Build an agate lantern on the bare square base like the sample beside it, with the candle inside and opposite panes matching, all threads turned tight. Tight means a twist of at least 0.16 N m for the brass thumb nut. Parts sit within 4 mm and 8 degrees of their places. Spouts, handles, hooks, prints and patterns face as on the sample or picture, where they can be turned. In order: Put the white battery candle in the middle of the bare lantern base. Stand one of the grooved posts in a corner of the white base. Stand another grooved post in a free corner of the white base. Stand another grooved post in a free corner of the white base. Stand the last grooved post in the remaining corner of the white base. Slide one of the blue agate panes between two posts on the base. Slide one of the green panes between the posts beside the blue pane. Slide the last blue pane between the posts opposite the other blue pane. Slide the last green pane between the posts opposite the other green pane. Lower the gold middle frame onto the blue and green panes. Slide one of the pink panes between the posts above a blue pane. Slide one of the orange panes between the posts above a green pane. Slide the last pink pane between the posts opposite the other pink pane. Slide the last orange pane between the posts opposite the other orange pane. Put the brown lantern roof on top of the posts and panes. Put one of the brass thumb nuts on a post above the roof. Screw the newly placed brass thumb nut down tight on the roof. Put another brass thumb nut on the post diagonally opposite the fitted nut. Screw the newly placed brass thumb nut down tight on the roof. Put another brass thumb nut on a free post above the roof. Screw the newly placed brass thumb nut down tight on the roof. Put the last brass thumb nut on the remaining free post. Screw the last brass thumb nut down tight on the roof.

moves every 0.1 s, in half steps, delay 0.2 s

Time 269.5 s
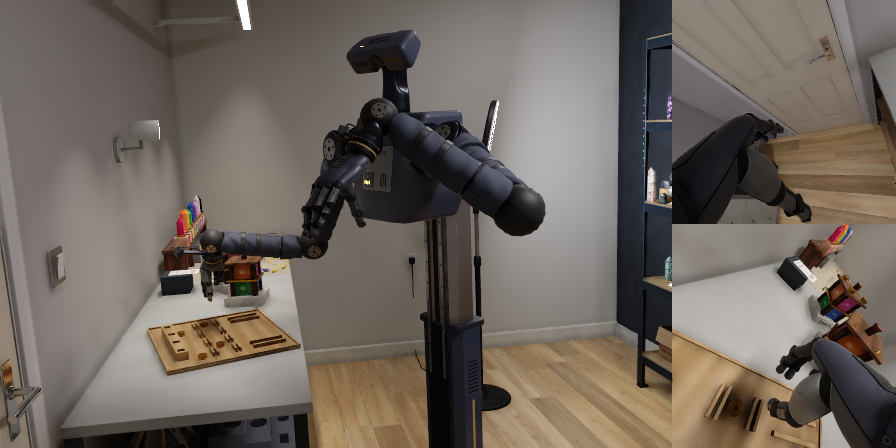C509 R386632738500600501477498597035t515522624i524572625m506572625r490540565l479539559e472591727 L497546539500600500584500555096t515512623i521394624m504394625r487393622l472396602e582543535

R493534477
R499522492
R500508498
hold
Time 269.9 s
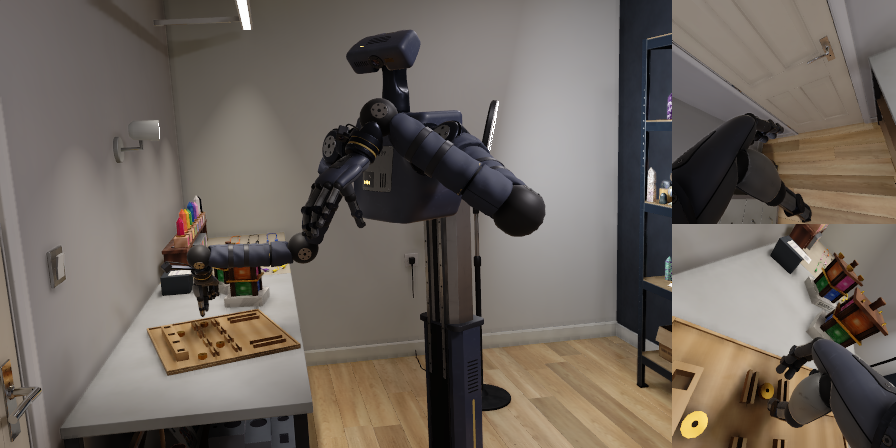C509 R384639732500600502486498599035t515522624i524572625m506572625r490540565l479539559e468590719 L497546539500600500584500555096t515512623i521394624m504394625r487393622l472396602e582543535

hold
R500504500500498500500
R500508502500494500500
R500516502500492500500
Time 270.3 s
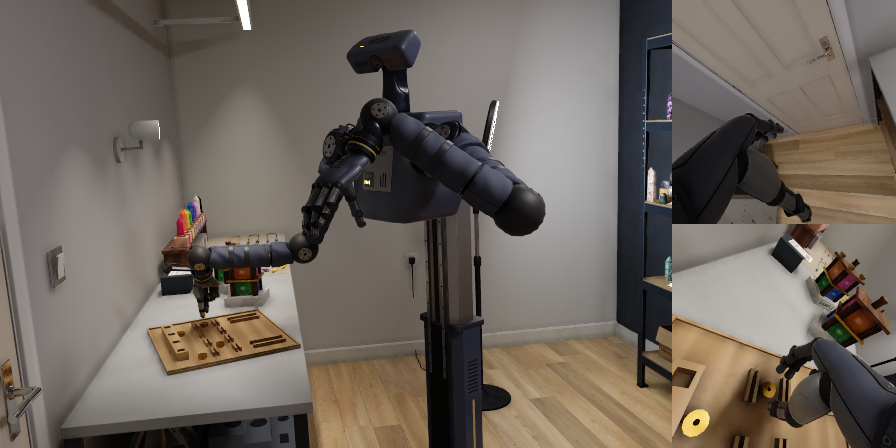C509 R384640732500600502485498599035t515522624i524572625m506572625r490540565l479539559e468590719 L497546539500600500584500555096t515512623i521394624m504394625r487393622l472396602e582543535

R500524502
R500528502500498500500
R500526500
R500522498
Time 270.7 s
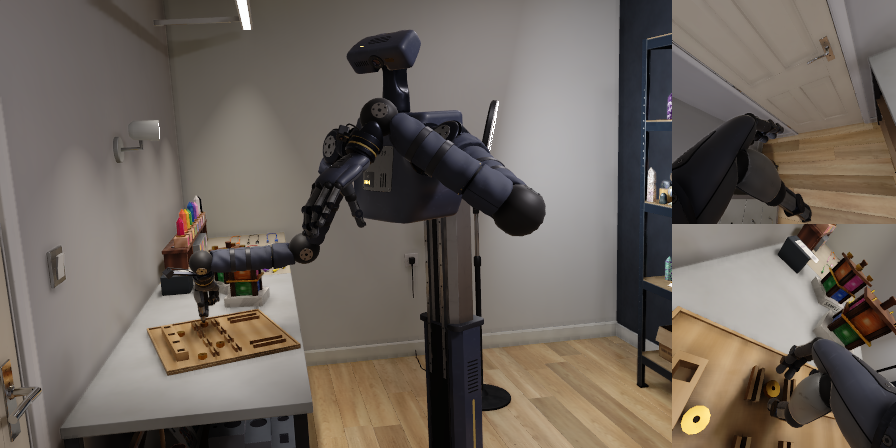C509 R384644732500600502482498598035t515522624i524572625m506572625r490540565l479539559e469591720 L497545540500600500584500555096t515512623i521394624m504394625r487393622l472396602e582543535

R500516500
R500508500
hold
hold
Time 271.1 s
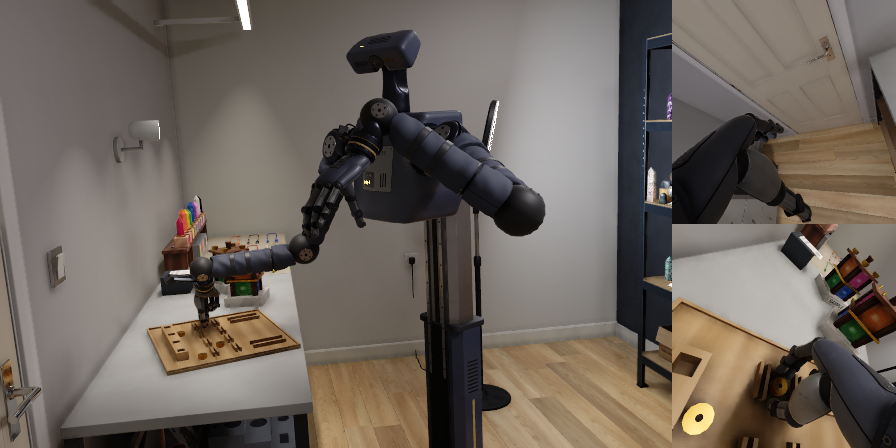C509 R384648732500600502481498598035t515522624i524572625m506572625r490540565l479539559e469591719 L497546539500600500584500555096t515512623i521394624m504394625r487393622l472396602e582543535

R500500500t500504500i500496500m500496500
Rt500511500i500488500m500489500
Rt500505499i499498500m500499500
Rt499502500i500498500m500498500
Rt499500500i500499500m500499500
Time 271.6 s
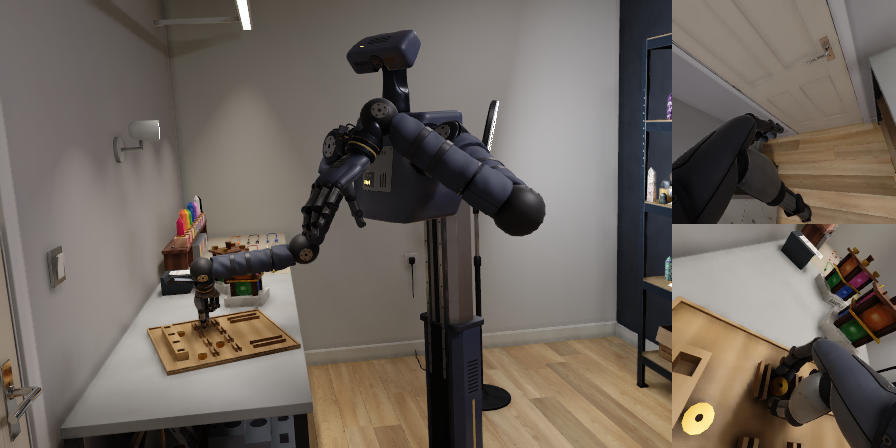C509 R384648732500600502481498598022t515528625i524565626m507565625r490540565l479539559e469591719 L497546539500600500584500555096t515512623i521394624m504394625r487393622l472396602e582543535

Rt500505499i500494499m500495499l500500499
Rt501509498i499493499m500494499r500500497l500500497
Rt500501500i500498500m499500500r500500501l500499500
Rt500504499m500499499r500500501l500500501
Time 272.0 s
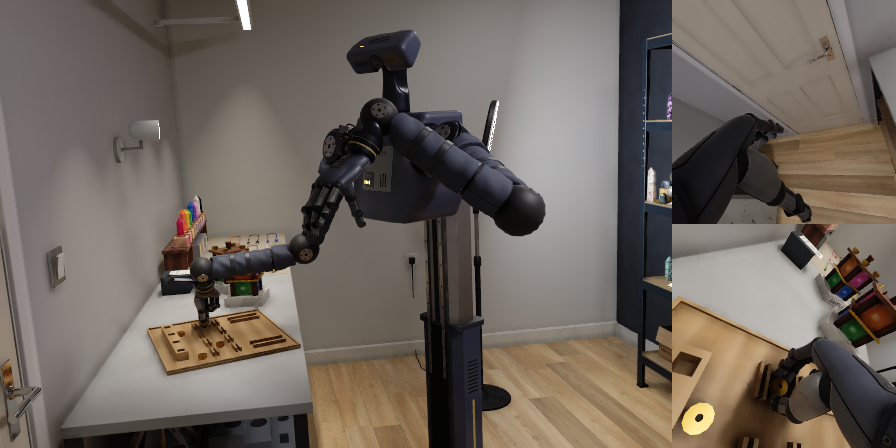C509 R384648732500600502481498598020t515529624i524563625m507564625r490540565l479539559e469591719 L497546539500600500584500555096t515512623i521394624m504394625r487393622l472396602e582543535

Rt501508498i499496499m500497499r500501499l501500499
Rt501512497i499495498m500495498r500500497
hold
Ri499494498m500494498r500500497l501500498
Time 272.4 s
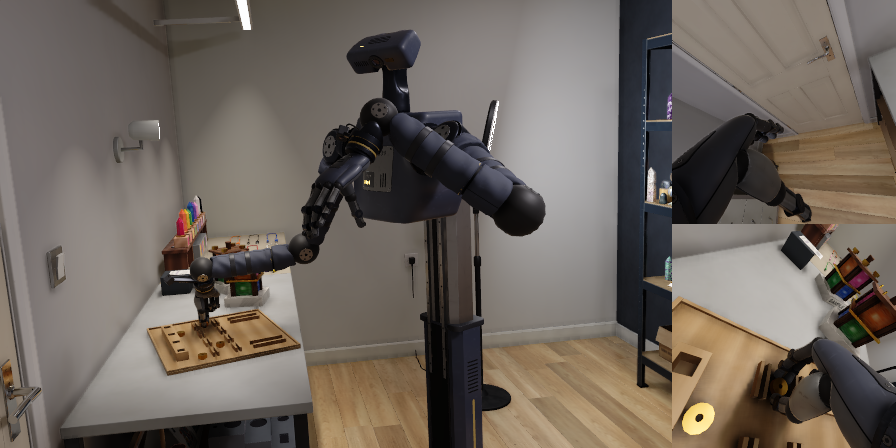C509 R384648732500600502481498598019t515530624i524563626m506564625r490541564l479539558e469591719 L497546539500600500584500555096t515512623i521394624m504394625r487393622l472396602e582543535

Rr500500497l501500498
Rl500500498
R500498500r499500497l500500498
R500492500
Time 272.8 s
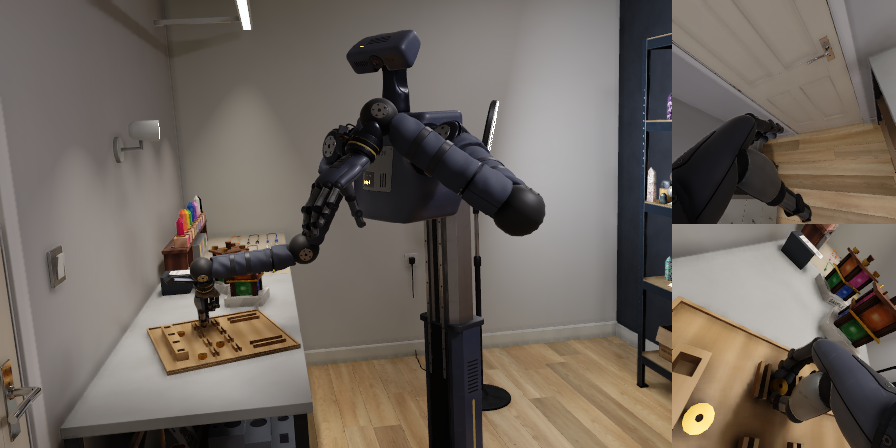C509 R384648732500600502481498598018t515531624i524563625m506563625r491540561l480539555e469591719 L497546539500600500584500555096t515512623i521394624m504394625r487393622l472396602e582543535

R500484500r500501497l500501498
R500476502
R500464502500498500500
R503448508500494500500r499501499l500501499e507498525
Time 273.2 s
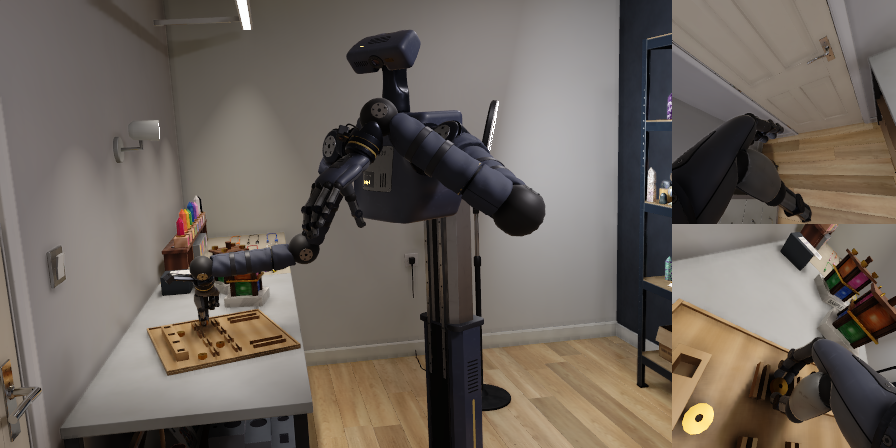C509 R384646732500600502481498598018t515531624i524563625m507563625r490541558l479540553e469591719 L497546539500600500584500555096t515512623i521394624m504394625r487393622l472396602e582543535

R503434521500488500500
R507424539500474500500
R511422556500460500500r500501499l500501499
R513432570500452500500
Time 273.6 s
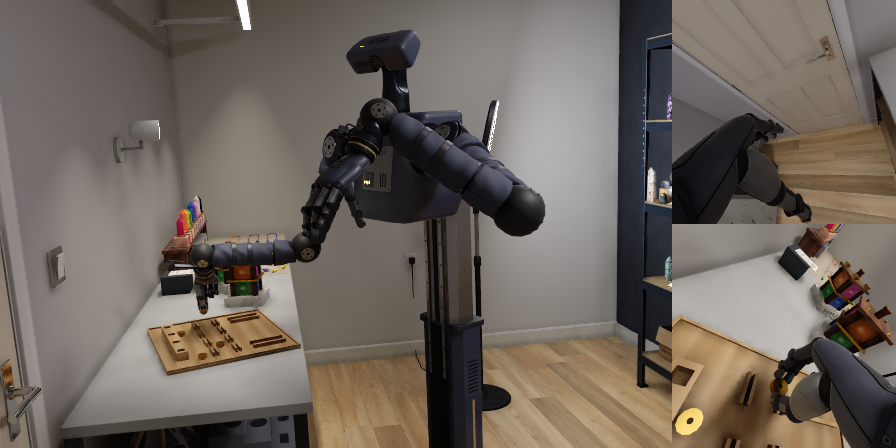C509 R384633735500600502474498597018t515531624i524563625m507563625r490542557l478541552e472590727 L497546539500600500584500555096t515512623i521394624m504394625r487393622l472396602e582543535

R513444576500448500500
R514452580500446500500
R516458583500444500500
R515462585500446500500
